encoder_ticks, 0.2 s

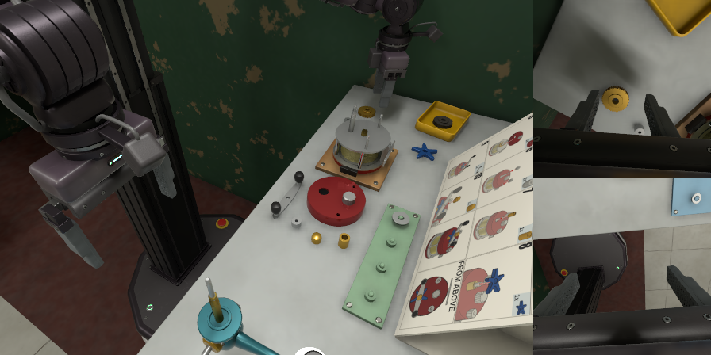R joints -49 -8 9 133 -14 -83 2, 209 -243 177, 0 0 -100, 0 -100 0, 110. L joints -10 2 30 87 -32 -77 32, 343 389 58, 0 0 -100, 50 -86 0, 56. Torso joints 915. Base. Camera 485 -369 489, -39 60 -70, 86 51 -3
1490,1956,2149,3563,1893,1100,2066,110,1932,2073,2393,3034,1679,1175,2416,56,915,0,0,2048

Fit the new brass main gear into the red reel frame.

1491,1957,2149,3563,1893,1099,2066,110,1898,2045,2403,3066,1717,1181,2458,56,915,0,0,2048
